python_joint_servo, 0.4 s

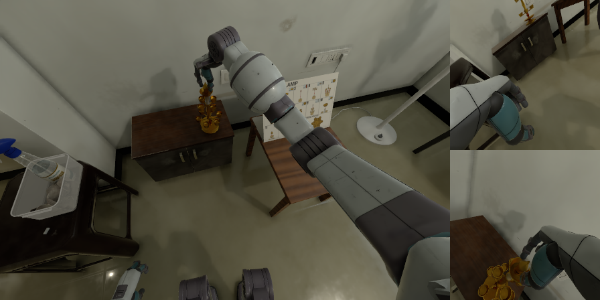R joints 84 13 -37 79 33 -74 7, 918 -2 706, 1 0 -100, 88 47 1, 15, tips 13 34 154, 32 84 155, 9 56 87. L joints -22 15 9 116 21 -23 -4, 200 339 336, -1 0 -100, -100 0 1, 45, tips 21 -25 153, 30 -91 154, 6 -91 154. Torso joints 280. Base. Head -7 58. Camera 246 -8 1214, 52 -6 -85, -12 -99 0
right.servo_j([1.466, 0.232, -0.652, 1.383, 0.580, -1.294, 0.116])
right.gripper.move(0.015)
right.move_thumb(0.013, 0.034, 0.154)
right.move_index(0.032, 0.084, 0.155)
right.move_middle(0.009, 0.056, 0.087)
left.servo_j([-0.386, 0.253, 0.161, 2.027, 0.367, -0.397, -0.075])
left.gripper.move(0.045)
left.move_thumb(0.021, -0.025, 0.153)
left.move_index(0.030, -0.091, 0.154)
left.move_middle(0.006, -0.091, 0.154)
torso.move(0.280)
base.move(0.000, 0.000, 0.000)
head.move(-0.122, 1.014)

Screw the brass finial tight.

right.gripper.move(0.000)
right.move_thumb(0.010, 0.052, 0.152)
right.move_index(0.037, 0.066, 0.152)
left.gripper.move(0.046)
head.move(-0.119, 1.014)
